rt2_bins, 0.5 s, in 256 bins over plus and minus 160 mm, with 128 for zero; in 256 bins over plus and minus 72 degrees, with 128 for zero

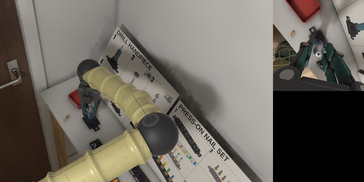R 694 -66 106, 0 0 -100, 41 -91 0, 31. Camera -33 -706 1505, 52 31 -80, 58 -81 7

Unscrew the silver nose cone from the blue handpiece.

0 128 128 128 128 128 29 185
